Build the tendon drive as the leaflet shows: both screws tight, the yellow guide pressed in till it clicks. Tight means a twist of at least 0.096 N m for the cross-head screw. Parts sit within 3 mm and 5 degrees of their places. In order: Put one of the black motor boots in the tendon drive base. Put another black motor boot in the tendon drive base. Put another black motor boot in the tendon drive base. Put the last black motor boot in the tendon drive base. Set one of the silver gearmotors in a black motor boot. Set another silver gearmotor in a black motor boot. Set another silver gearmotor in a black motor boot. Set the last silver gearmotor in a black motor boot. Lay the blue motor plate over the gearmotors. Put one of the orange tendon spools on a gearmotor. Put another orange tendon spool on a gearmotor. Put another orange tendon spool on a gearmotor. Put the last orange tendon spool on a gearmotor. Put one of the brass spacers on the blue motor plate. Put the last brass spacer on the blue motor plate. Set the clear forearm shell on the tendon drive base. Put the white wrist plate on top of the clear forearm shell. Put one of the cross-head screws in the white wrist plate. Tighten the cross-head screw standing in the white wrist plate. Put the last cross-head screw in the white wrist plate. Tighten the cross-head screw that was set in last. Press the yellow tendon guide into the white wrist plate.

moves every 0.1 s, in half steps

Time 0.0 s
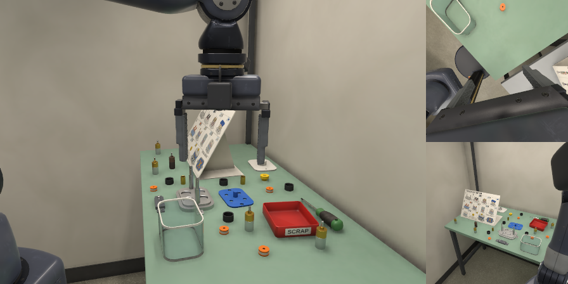C516 R504543362499600500599501488110e425459353

hold
B501501498
B504504492
B508508483
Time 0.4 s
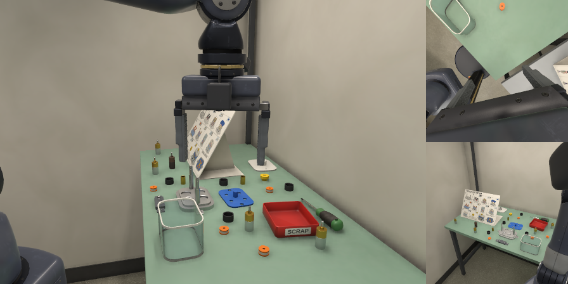C516 R504543361499600500599501487110e424459354

B513511475
B517514467
B521518460
B525521452
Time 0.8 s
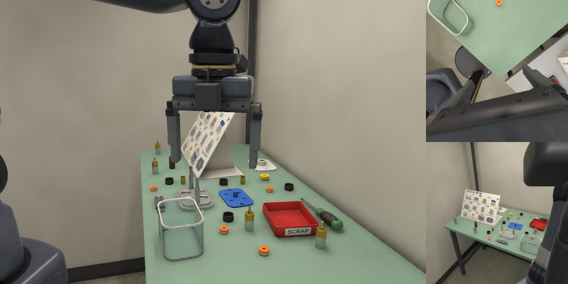C516 R500543359499600500597501476110e421459359

B528524445
B531526439
B534529434
B537530429
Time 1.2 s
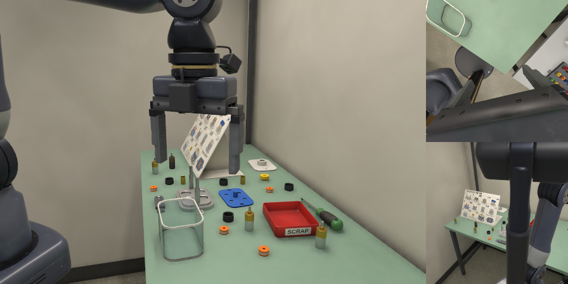C516 R495543356499600500592501461110e416459370

B540532424
R501500502 B541533422
B542534419
B544535417
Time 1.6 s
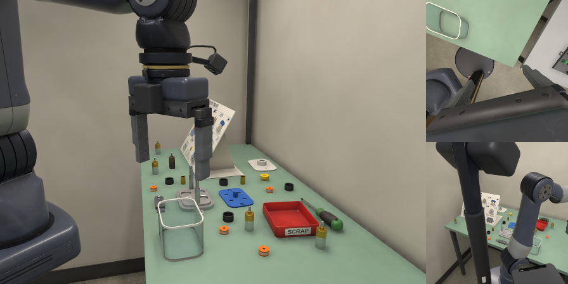C516 R484543353499600500578501438110e412459386

B544535418
B543534419
B542533419
B542533420
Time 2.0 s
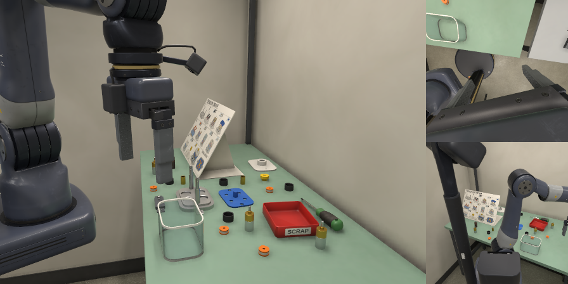C516 R475543354499600501560501420110e413459403

B539532424
B537531428
B535529432
B533527438
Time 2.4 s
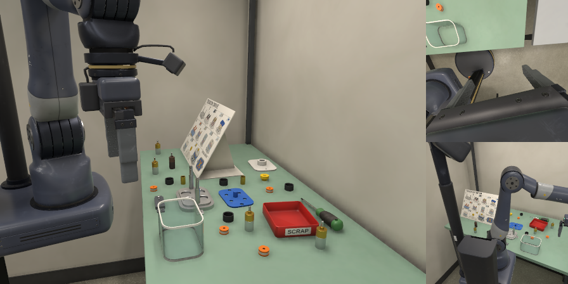C516 R466543356499600501542501409110e416459417

B530525442
B525521450
B522518457
B518516464
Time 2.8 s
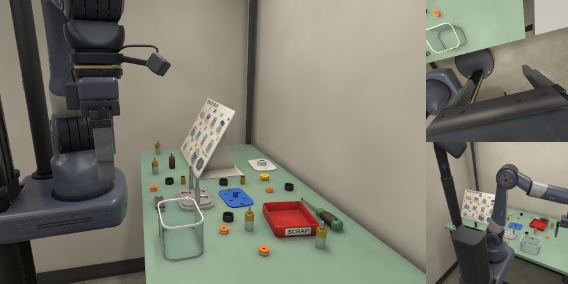C516 R461543358500600501528501404110e421459427

B514513472
B510509481
B506505489
hold
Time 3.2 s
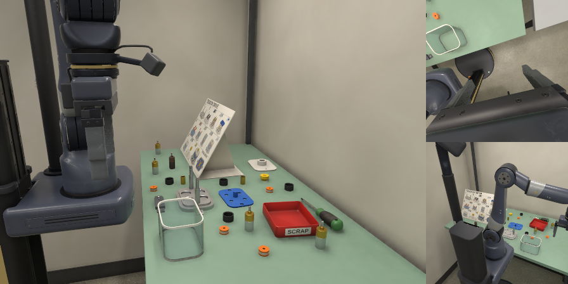C516 R460543359499600501523501403110e424459431

hold
hold
hold
R515510527500494500460
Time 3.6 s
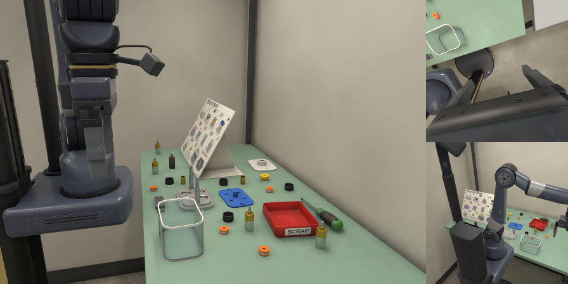C516 R460543359500600501524501403109e424459431

R531522556499488498460
R546532579499484498460
R551536590501482498460
R554538593501480498465
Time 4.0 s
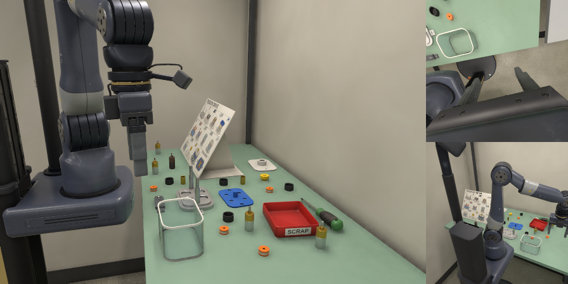C516 R470550377501600501536501407073e423458437

R552536592501480496500
R552538592503480495500
R554538595503480497500
R554538593501482498500
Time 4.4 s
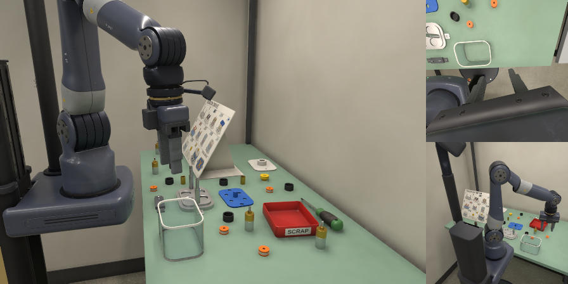C516 R481558397502600502550501413052e423458442

R554538593501482498500
R552538594503480497500
R551538596503480497500
R545538598503480497500
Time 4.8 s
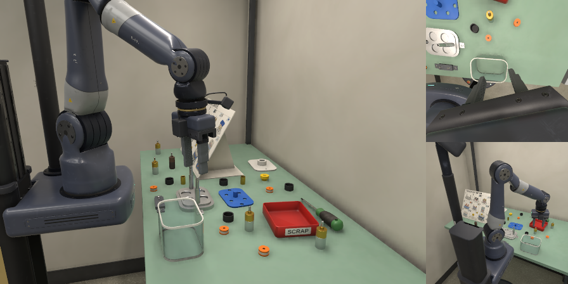C516 R492567418503600503562500421052e427458443

R541540599503480497500
R539538599503480495500
R538538602503480497500
R532538603503480497500
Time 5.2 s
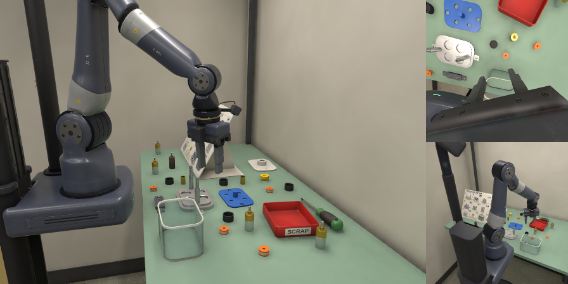C516 R500575439504600505573500431052e435459445

R528540604503480497500
R524540603505480497500
R520538606505480497500
R518538607504482499500
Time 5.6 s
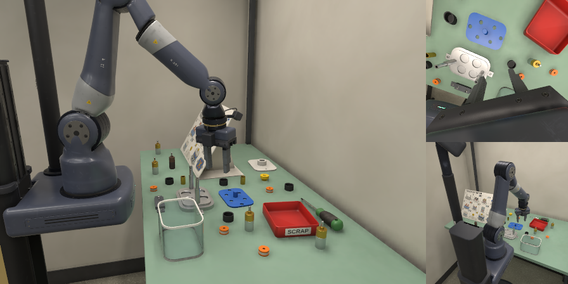C516 R505584462505600507582500443052e444462451

R516538607504480499500
R518538605503480497500
R516538607503480497500
R516538605504480499500
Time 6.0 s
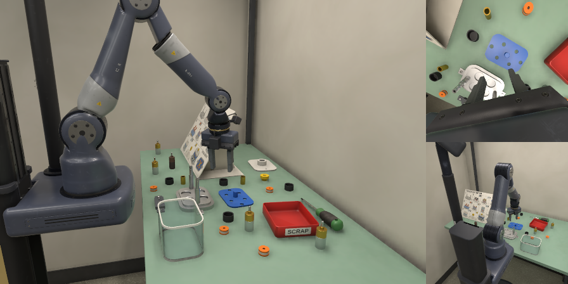C516 R508592485505599509590500456052e454467461

R516538607504480499500
R516538605506482498500
R514536600506482498500
R513528579504484499500
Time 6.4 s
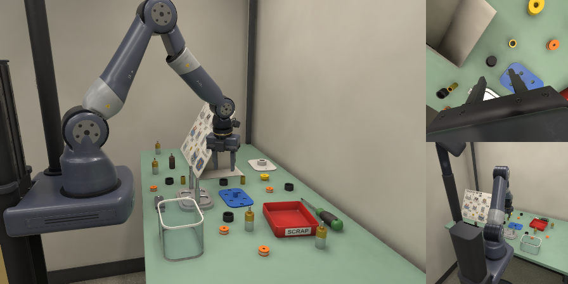C516 R511600507504599512595500469052e462475474

R508518554502490499500
R503508528
R502502508501498498500
hold
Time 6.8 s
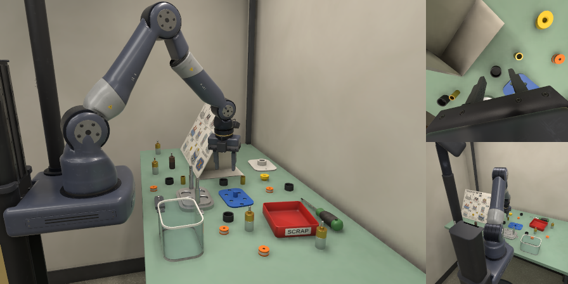C516 R512602512504599513596500472052e464478478

R499498498
hold
hold
R499498496
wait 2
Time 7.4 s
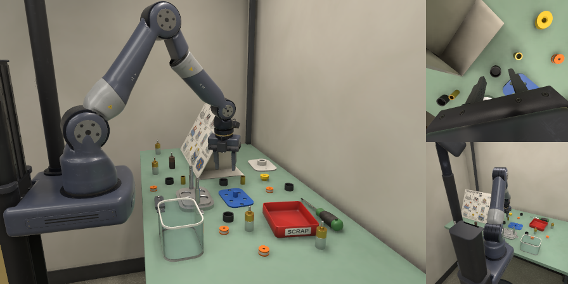C516 R512602512504599513596500472052e464477478

hold
R496516499
R491536498
R489546499501500502500
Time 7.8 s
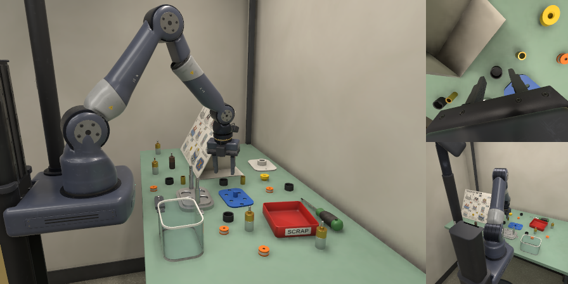C516 R511607512504599513596500472052e466479479

R494542500
R498534499
R498526499
R498512499
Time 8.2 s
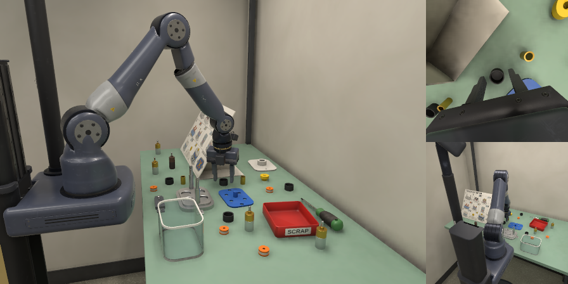C516 R511614512503599513596501472052e470484482

hold
R499498498
R499498498502502499460
R499498498500502500460
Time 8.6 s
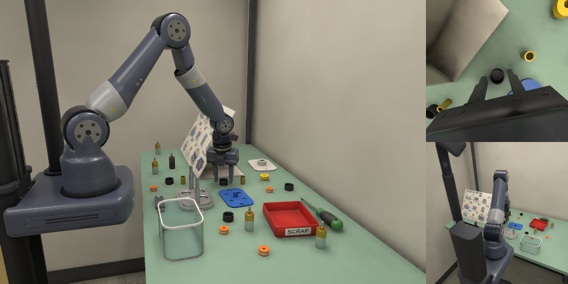C516 R511614512504599514596501471041e470484482

R499498498500500500460
R499500498500498500463
hold
R498500499
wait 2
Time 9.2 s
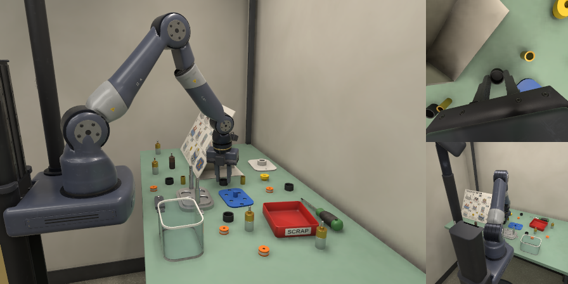C516 R511614512503599513596500472031e470484482

hold
R499472496
R497446488
R485440460
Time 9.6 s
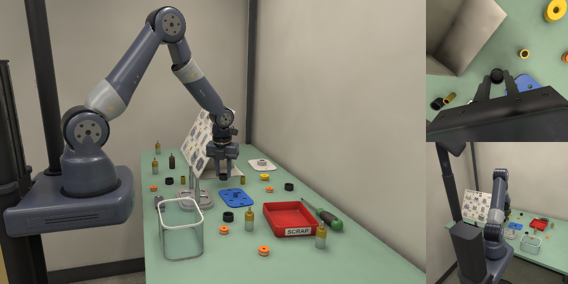C516 R511609511504599513596500472031e467480479

R475456428
R466474410
R454490407
R442494414
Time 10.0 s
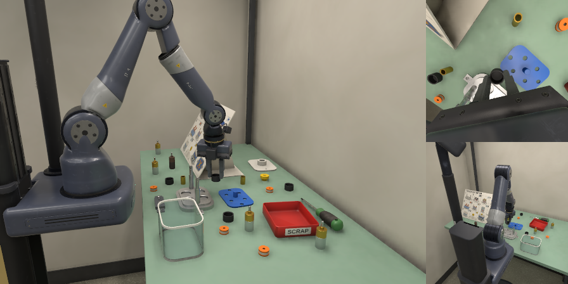C516 R502602491503599514596501472031e461472469

R430492425
R418490449
R412490472
R423492492
